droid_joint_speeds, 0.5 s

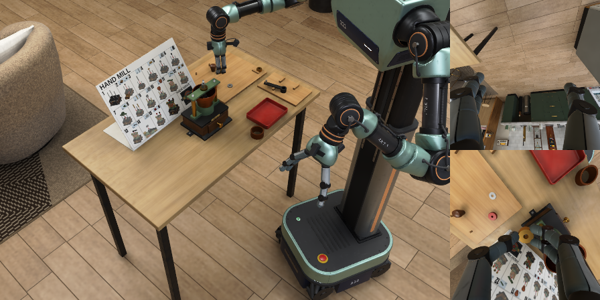R joints -5 49 94 48 -88 -77, 398 -482 207, 0 0 -100, 17 99 0, 16, tips 0 -18 145, 12 16 147, -12 15 146. L joints 7 36 132 30 -108 -58, 470 332 411, 44 8 -89, -18 98 0, 126, tips 0 75 145, 12 -74 147, -12 -74 147. Torso joints 920. Base. Camera 937 993 1382, -24 -64 -73, -93 37 -2

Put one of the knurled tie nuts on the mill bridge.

[0.37, -0.26, -0.03, -0.25, -0.36, -0.75, 0.99, 0.000, 0.000, 0.000, 0.000, 0.000, 0.000, 0.000, 0.000, 0.000, 0.00, 0.00, 0.00, 0.00, 0.00, 0.00, 0.00, 0.000, 0.000, 0.000, 0.000, 0.000, 0.000, 0.000, 0.000, 0.000, 0.000, 0.000, 0.000, 0.000]
